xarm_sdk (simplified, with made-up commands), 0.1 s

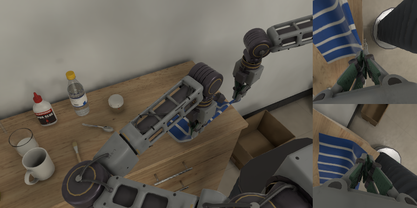R 492 -116 992, 1 0 -100, -96 -29 -1, 2. L 416 121 994, -1 -1 -100, -96 -29 1, 2. Camera 2 458 1707, 61 -27 -75, -42 -91 -1
right.set_servo_cartesian([491.8, -116.1, 992.2, -179.6, 0.2, -73.4])
right.set_gripper_position(17)
left.set_servo_cartesian([415.8, 121.1, 993.7, 179.5, -0.1, -73.2])
left.set_gripper_position(16)

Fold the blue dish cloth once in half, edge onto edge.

right.set_servo_cartesian([501.7, -113.2, 991.9, -179.6, 0.2, -73.3])
right.set_gripper_position(31)
left.set_servo_cartesian([426.6, 123.7, 993.4, 179.4, -0.1, -73.3])
left.set_gripper_position(9)
